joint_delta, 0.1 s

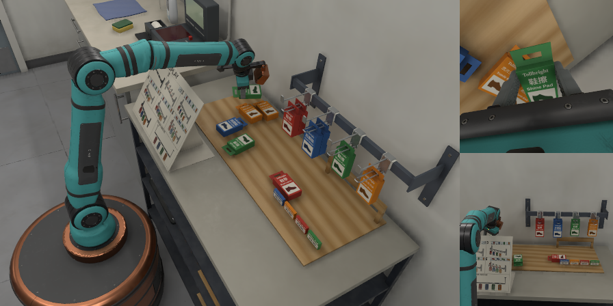R joints 13 10 93 15 64 20, 795 -116 103, 27 18 -95, 58 76 30, 56. Base. Camera -207 -1056 1031, 51 51 -69, 72 -69 3

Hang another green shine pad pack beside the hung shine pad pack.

R590453555643478602492 B500500500
